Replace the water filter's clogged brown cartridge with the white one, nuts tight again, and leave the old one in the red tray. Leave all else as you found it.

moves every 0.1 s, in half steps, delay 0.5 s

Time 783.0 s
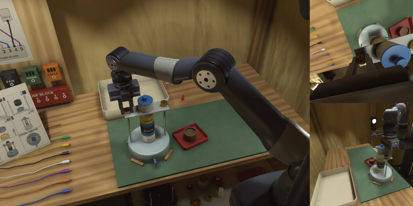C540 R463678453500600500598500521025e534604409

R502498499500546500500
R501498497500546500500
R501498497500544500500
R502498499500494500500
hold
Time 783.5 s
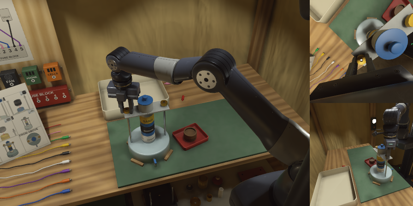C540 R463678453500600500598500478025e534604409

hold
hold
hold
R502498499500498500513
hold
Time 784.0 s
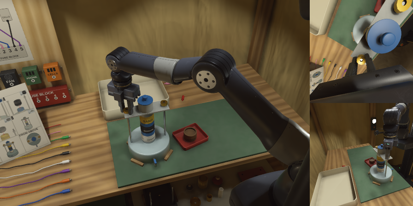C540 R463678453500600500591499459025e534604409

hold
hold
hold
hold
hold
R504498499
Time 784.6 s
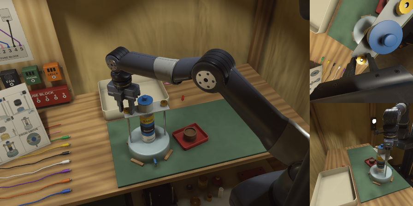C540 R463678453501600500591499460038e534604409

hold
R504498499
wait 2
R503478497
R504456494
R504436492
R504432492
R504442494
R503460497
R503478497
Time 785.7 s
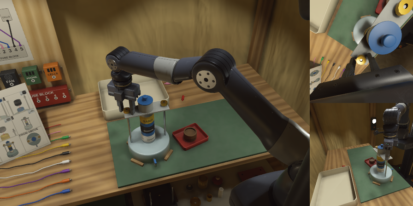C540 R463677453501600500592499460038e535603409

hold
hold
hold
R513492483501500502540
R525482462501500502540
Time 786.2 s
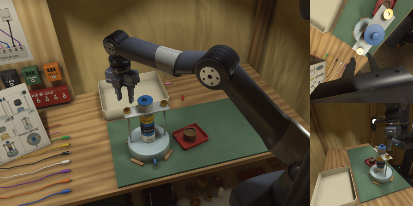C540 R463661451500600500592500460038e536600408

R540472443500500500540
R547470432500500500537
R548468427500500500500
R545468433
R534476449
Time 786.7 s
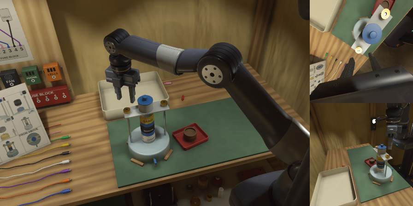C540 R465660449500600500592500460049e538598406

R525484467
R513492483
hold
hold
hold
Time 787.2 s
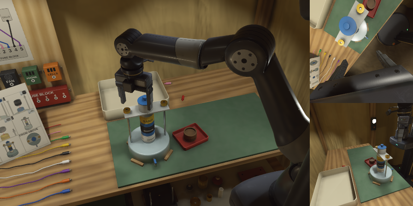C540 R476652431500600500592500460090e551581394

hold
hold
hold
hold
hold
